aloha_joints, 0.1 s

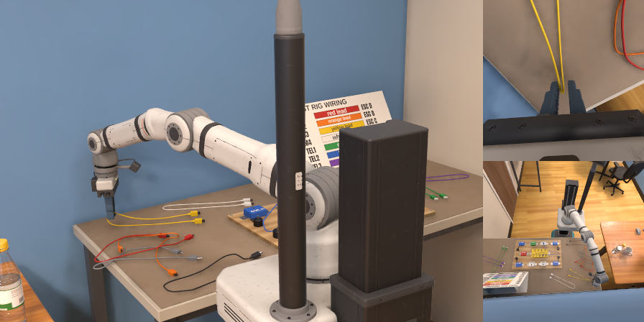R joints -20 72 37 -1 71 -44, 767 261 864, 0 -1 -100, -91 42 0, 14. Torso joints 514. Base. Camera -1044 737 1576, 85 -43 -29, -46 -89 -3
[-0.357, 1.251, 0.654, -0.012, 1.240, -0.776, 0.12, 0.514, 0.000, 0.000, 0.000]

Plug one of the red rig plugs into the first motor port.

[-0.378, 1.157, 0.714, -0.080, 1.333, -0.813, 0.20, 0.514, 0.000, 0.000, 0.000]
